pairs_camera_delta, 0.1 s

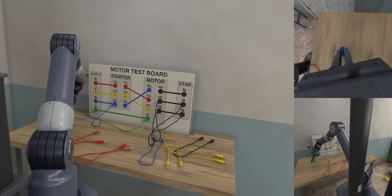R -457 82 1216, -55 82 18, -7 -25 97, 12. Base. Camera 503, 5 -97 -25

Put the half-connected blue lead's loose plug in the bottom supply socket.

position x=+8 y=-13 z=+12 rotation rx=-0.6 ry=+9.3 rz=+2.3 grip=-12 | base forward=+0 left=+0 turn_left=+0.0
